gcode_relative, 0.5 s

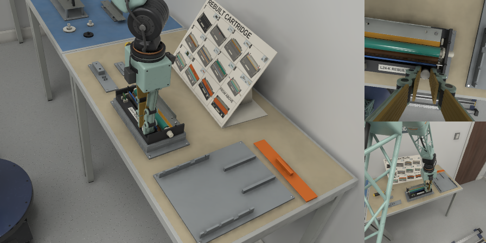R 574 -486 73, 0 0 -100, 0 -100 0, 22. Base. Camera 197 -1220 818, 43 62 -66, 86 -50 8

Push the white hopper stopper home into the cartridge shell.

G91 G1 X0.3 Y-0.3 Z-1.1 A0.0 B0.0 C0.0 S0.0
